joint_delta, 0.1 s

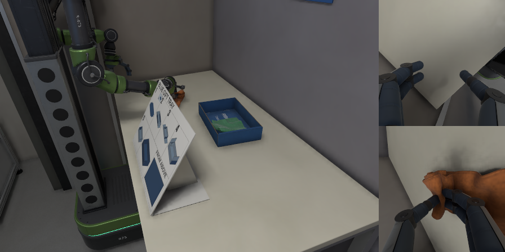R joints -17 -10 78 106 -44 63, 449 35 40, 36 60 -71, -37 -61 -70, 3, tips 0 -12 145, 12 9 147, -12 9 148. L joints 8 -48 133 16 -100 21, 189 204 112, 37 4 -93, -78 -52 -34, 66, tips 0 42 146, 12 -41 146, -12 -41 147. Torso joints 748. Base. Camera 156 -1223 625, 24 81 -53, 95 -30 -4

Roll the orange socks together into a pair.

R513486523454500539497t500518492i500484493m500483492 L500500500500500500501t500500500i500500500m500500500 B500500500
